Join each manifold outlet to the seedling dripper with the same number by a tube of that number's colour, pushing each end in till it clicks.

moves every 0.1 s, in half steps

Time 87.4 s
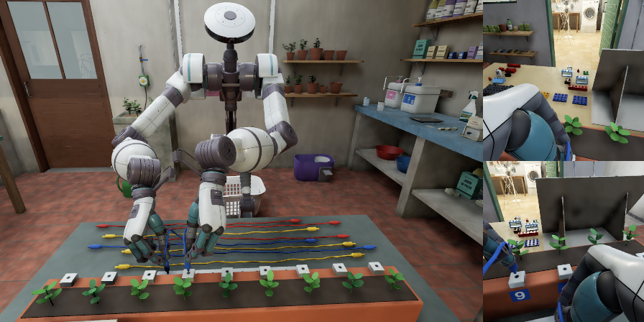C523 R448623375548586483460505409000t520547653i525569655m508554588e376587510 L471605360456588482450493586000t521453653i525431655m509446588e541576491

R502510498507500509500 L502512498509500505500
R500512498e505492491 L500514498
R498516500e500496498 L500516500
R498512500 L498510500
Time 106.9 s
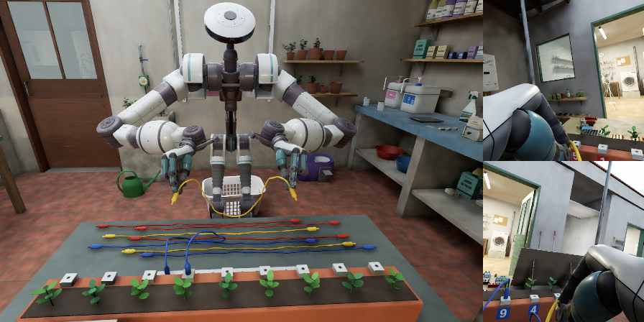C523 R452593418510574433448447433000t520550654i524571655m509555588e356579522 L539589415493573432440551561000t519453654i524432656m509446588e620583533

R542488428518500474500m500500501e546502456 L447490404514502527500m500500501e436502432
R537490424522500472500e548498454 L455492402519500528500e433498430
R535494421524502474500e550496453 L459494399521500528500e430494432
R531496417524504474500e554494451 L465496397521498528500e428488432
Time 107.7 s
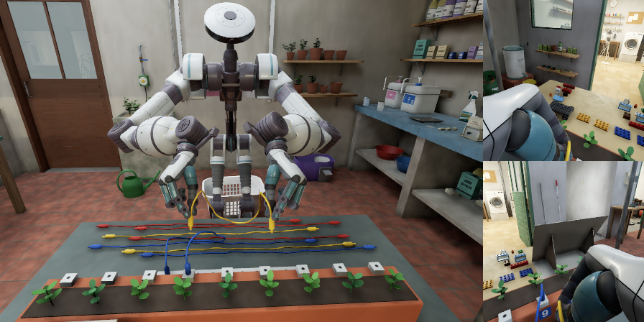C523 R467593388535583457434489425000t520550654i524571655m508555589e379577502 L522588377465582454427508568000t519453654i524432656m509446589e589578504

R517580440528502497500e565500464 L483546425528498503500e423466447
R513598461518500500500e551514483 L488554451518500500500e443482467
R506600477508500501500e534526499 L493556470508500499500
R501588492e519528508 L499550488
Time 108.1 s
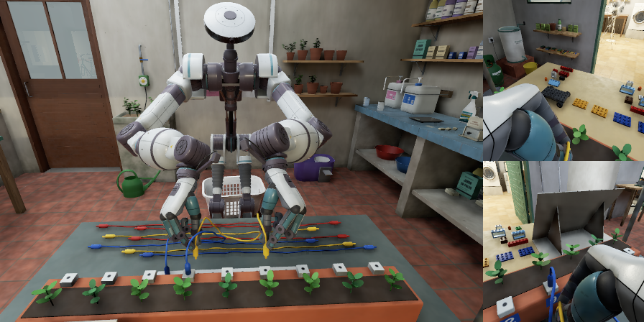C523 R470613376537589472433504426000t520550654i524571655m508555589e390579497 L518599363462587468426493567000t519453654i524432656m509446589e577574497

R500570498e511526509 L502538496
R498538500 L502520498
Lm500500499
Rm500500499
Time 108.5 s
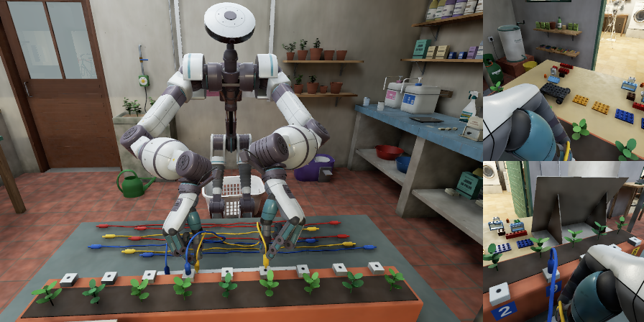C523 R470622376537589472433504426000t520550654i524571655m508555589e391583499 L518604362463587467426494567000t519453654i524432656m509446589e576576497

hold
hold
R500502500
hold
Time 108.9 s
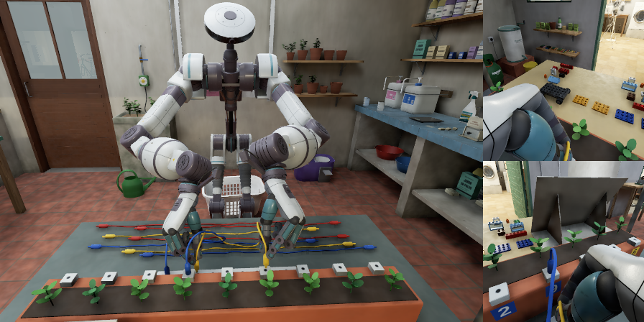C523 R470622376537589472433504426000t520550654i524571655m509555588e391583499 L518604362463587467426494567000t519453654i524432656m509446589e576576497

R500502500
hold
hold
R500506502500500496500 L500504502500500502500
R500510502499502492500 L500510504498500504500
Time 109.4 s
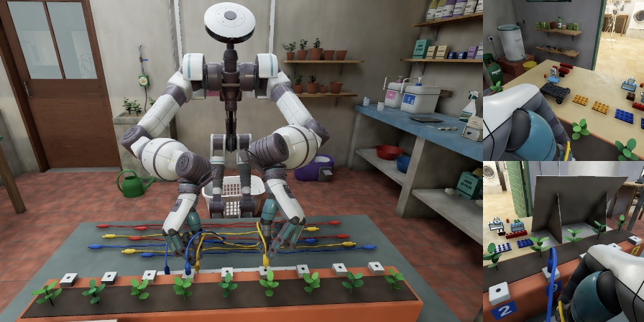C523 R470623376538588472433505426000t520550654i524571655m509555588e391583499 L518605363462586467426493567000t519453654i524432656m509446589e576576497

R498514502 L500516502
R500512500 L500514500
R500512500 L500510500
R500512500 L500512500
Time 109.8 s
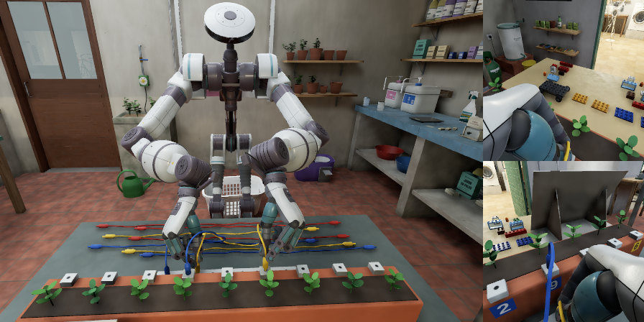C523 R470625377539587471433506426000t520550654i524571655m509555588e391585500 L518607363461586466426493567000t519453654i524432656m509446589e576578499

R500510500
hold
hold
hold
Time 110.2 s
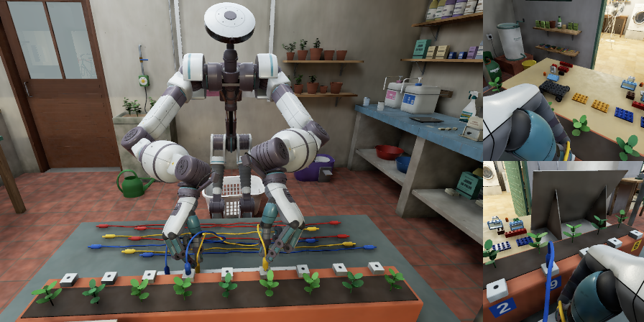C523 R470625377539587471433506426000t520550654i524570655m509555588e391585501 L518607363461586466426493567000t519453654i524432656m509446589e576578499

R500512500 L502512498
R500516500 L502516498
R498522498 L502524498m500500501
R500526496m500500501 L502526496
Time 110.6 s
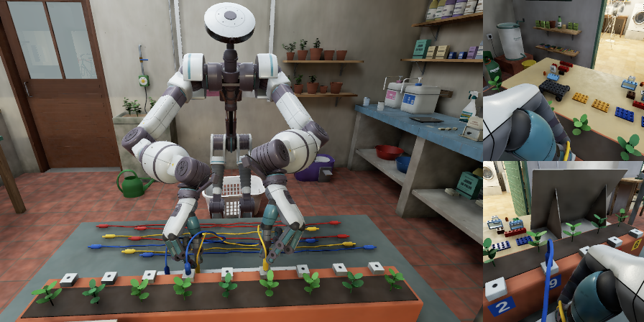C523 R470626377540587471433506426000t520550654i524570655m509555588e391586501 L519609363461586466426493567000t519453654i524432656m509446589e576579499

R500532498 L502532496
R500538498 L500538496
R500544496 L499544494
R499544492e502506502 L499546492
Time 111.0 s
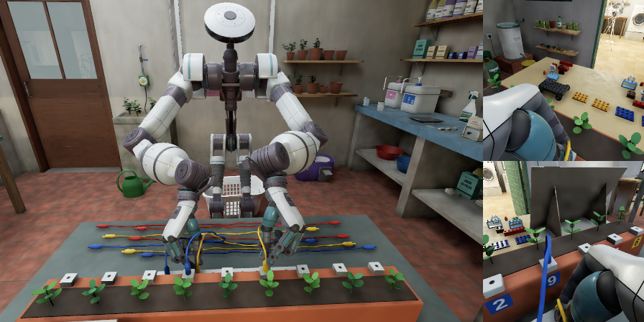C523 R470629377540587470433505426000t522549654i524570655m508555589e392587502 L519610363461585465426493567000t520453654i524432656m509446589e576580499

hold
R501536492 L499540494
R505520491 L499524492
R505504493 L497508494
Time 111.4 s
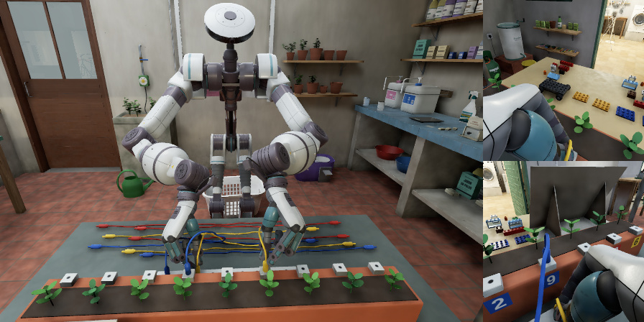C523 R469629377540587470433505426000t523549654i524571655m508555589e391587502 L519610363461585465426493567000t523453654i524432656m509446589e576580500

R505496493 L495498494e502490496
R506492495502498500500 L495494494e501488494
R506492495 L498494496e500490496
hold
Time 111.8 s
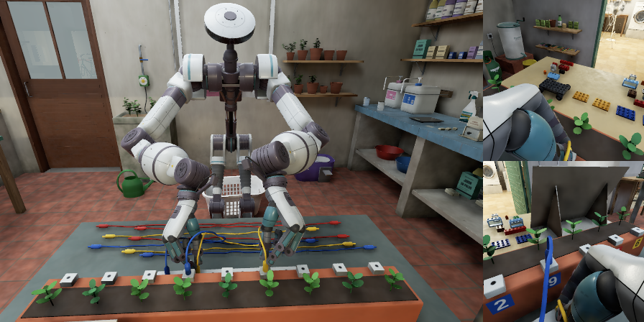C523 R470628377540587472433506426000t520550653i524570655m508555589e391586501 L519610363461586467426493567000t520453654i524432656m509446589e577579499

R502496498
Ri501494498
hold
L498500500
Rt502503499i500497499m500500501 Lt502494498i501506498m500500501
Rt502496500i500501500m500500502 Lt502501499i500499499m500500502
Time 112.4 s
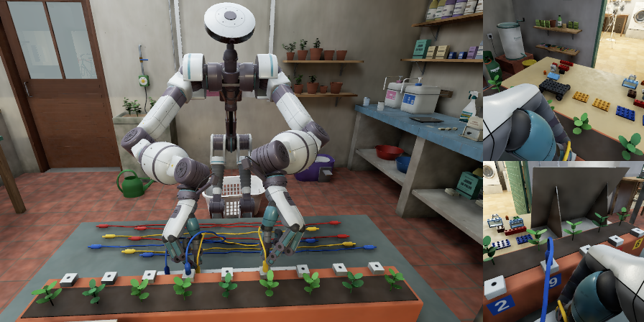C523 R470627377540587472433506426000t519550653i524570655m508554590e391586501 L519609363461586467426493567000t520452654i524432656m509446590e576578499

Rt502492500i499504500m500500503 Lt502506499i499493499m500500503
Rt502491500i499505500m500500503 Lt502507499m500500503
Rt501492500 Lt502507500i499493500
Rt501497500i500502500 Lt501504500i500497500
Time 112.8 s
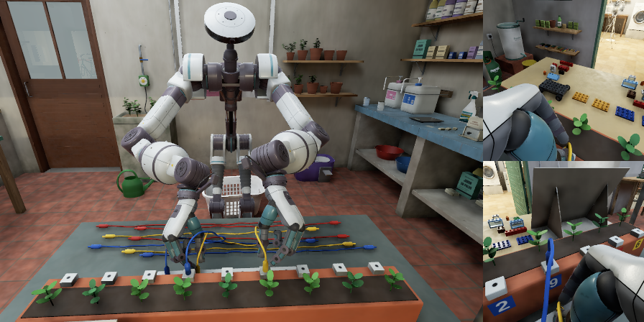C523 R470627376540587471433506426003t521541653i524575655m508554593e391586501 L518609363461586467426493567003t521459653i524425655m509446593e576578499

Rt500499500 Lt500501500
Rt500501500 Li500501500
hold
R500500502 L502500500
R496492504 L504492504
R489480507 L511480509
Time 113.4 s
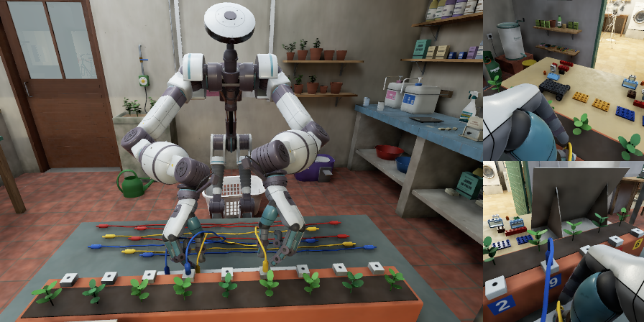C523 R470627377540587472433506426003t521542653i524575655m508554593e390586501 L519609363461586467426493567003t521459653i524426655m509446593e577578499

R479462514500500502500 L524462520
R472448521502498504500e466476503 L537450527500500498500
R470446523503494516500e469464493 L547446534505504488500
R472454521506490528500e478456484 L555454535510510475500
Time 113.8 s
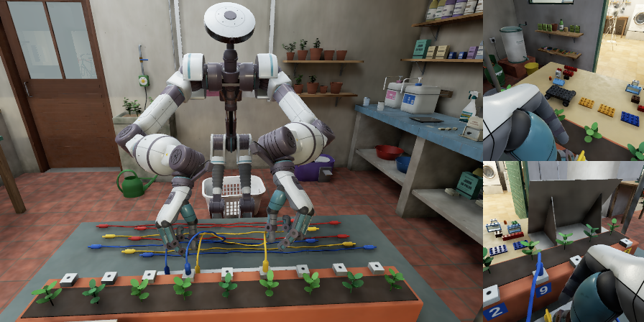C523 R464617380536589473434504425003t521542653i524575655m508554593e384581501 L526599368464587467426495568003t521459653i524426655m509446593e584576501

R476466518509486535500 L559466535513514467500
R473470516509486535500 L563476534513514465500
R472474519509486535500 L568484538513514463500e549464510
R472480521509486535500 L572490542513514463500e553464513
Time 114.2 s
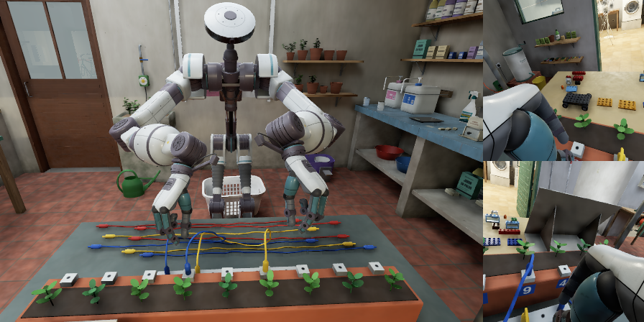C523 R458611385515597480442493419003t521542653i524575655m508554593e381573498 L539594376484596477433507574003t521459653i524426655m509446593e594569502

R472482521509486535500 L574496542513514465500
R472490521509488535500 L576504541515514465500
R472494519509488535500 L578512543515514465500
R472498521509486535500 L578516543513514465500e551480528
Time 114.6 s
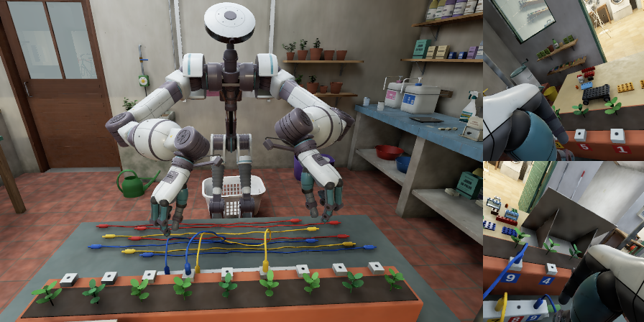C523 R451609389492599486453484413003t521542653i524575655m508554593e380568496 L556594385508599486444516581003t521459653i524426655m509446593e605564507

R472502521509486535500 L578524543513514465500e551482530
R472506521509486535500 L576524541513514463500e547484530
R472514521509488535500 L576530541513512465500e543490532
R474516518507488535500 L572534540513512465500e541490532
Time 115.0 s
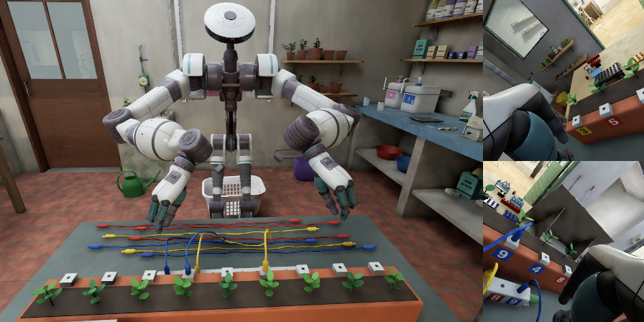C523 R445609393471595490465480409003t521542653i524575655m508554593e378564496 L571599393529595492456521587003t521459653i524426655m509446593e615561513

R476520518507486535500 L570540540513514465500
R476528520509486535500e498488496 L568544538513514465500
R478528518509486535500 L564546536513514465500
R479532516509488535500 L557550533511514465500
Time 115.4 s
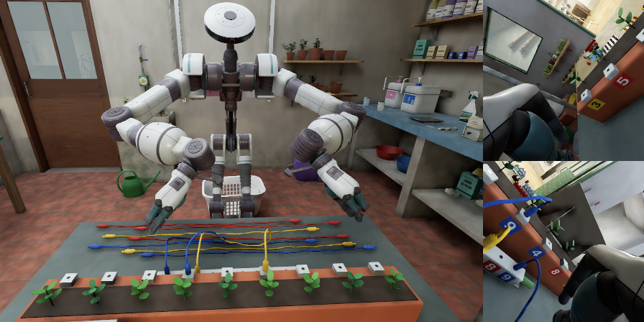C523 R438614398446584490481477404003t521542653i524575655m508554593e378561495 L588607402554584496472522593003t521459653i524426655m509446593e622560520

R482542518509488535500 L553558531513514463500
R481544516507486535500 L549560528513512463500e514506519
R485546513507486534500 L540564524511512465500e507508513
R487552511509486533500 L534570523511514465500e503514510
